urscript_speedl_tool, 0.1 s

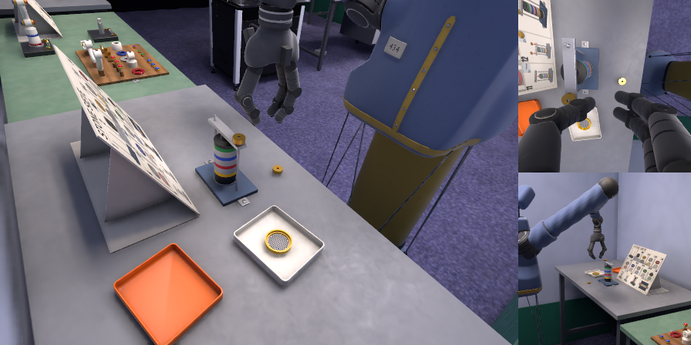R 42 323 578, 1 100 0, 83 -1 56, 30, tips 0 -27 177, 15 26 178, -15 26 178. Base. Camera 1347, 5 65 76, 100 -8 0

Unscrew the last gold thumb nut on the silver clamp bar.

speedl(in_tool([-0.019, -0.062, -0.050, 0.01, -0.03, 1.85]), a=5)
rq_move(203)
set_thumb([0.000, 0.000, 0.000])
set_index([0.000, 0.000, 0.000])
set_middle([0.000, 0.000, 0.000])
set_base([0.000, 0.000, 0.00])
